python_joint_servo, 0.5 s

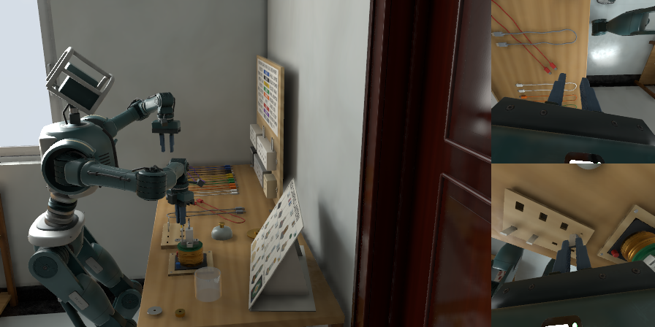R joints 88 34 -96 113 -95 84 41, 390 -97 91, -1 0 -100, 62 -79 0, 11. L joints 108 60 -81 124 112 -105 142, 340 231 281, 0 0 -100, -97 26 0, 27. Torso joints 373. Base. Camera 440 -1783 805, 11 95 -29, 99 -12 -1
right.servo_j([1.528, 0.592, -1.684, 1.972, -1.650, 1.462, 0.724])
right.gripper.move(0.011)
left.servo_j([1.893, 1.052, -1.422, 2.160, 1.952, -1.833, 2.480])
left.gripper.move(0.027)
torso.move(0.373)
base.move(0.000, 0.000, 0.000)

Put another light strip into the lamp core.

right.servo_j([1.547, 0.610, -1.670, 1.878, -1.618, 1.475, 0.236])
right.gripper.move(0.007)
